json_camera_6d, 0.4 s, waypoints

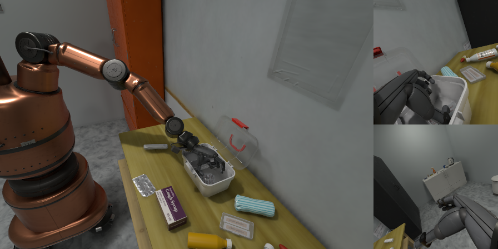R -525 24 355, 92 40 -3, -28 59 -75, 81, tips 13 -10 103, 18 89 104, 3 90 105, -11 90 102. L 90 178 686, 20 98 6, -96 18 20, 39, tips 12 -5 96, 13 -75 97, 5 -37 62, -8 -34 55. Camera 589, 3 -84 -54
{"right": {"position": [-0.525, 0.024, 0.355], "rotation": [0.281, -0.699, -0.657, -0.285, 0.593, -0.753], "gripper": 0.081, "thumb": [0.013, -0.010, 0.103], "index": [0.018, 0.089, 0.104], "middle": [0.003, 0.090, 0.105], "ring": [-0.011, 0.090, 0.102]}, "left": {"position": [0.090, 0.178, 0.686], "rotation": [-0.189, 0.099, -0.977, -0.961, 0.184, 0.205], "gripper": 0.039, "thumb": [0.012, -0.005, 0.096], "index": [0.013, -0.075, 0.097], "middle": [0.005, -0.037, 0.062], "ring": [-0.008, -0.034, 0.055]}}

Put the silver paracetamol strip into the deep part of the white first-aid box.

{"right": {"position": [-0.525, 0.024, 0.355], "rotation": [0.281, -0.700, -0.657, -0.285, 0.593, -0.753], "gripper": 0.081, "thumb": [0.013, -0.010, 0.103], "index": [0.018, 0.089, 0.104], "middle": [0.003, 0.090, 0.105], "ring": [-0.011, 0.090, 0.102]}, "left": {"position": [0.058, 0.148, 0.673], "rotation": [-0.120, 0.093, -0.988, -0.970, 0.199, 0.137], "gripper": 0.041, "thumb": [0.013, -0.003, 0.098], "index": [0.013, -0.076, 0.099], "middle": [0.005, -0.037, 0.061], "ring": [-0.008, -0.034, 0.056]}}
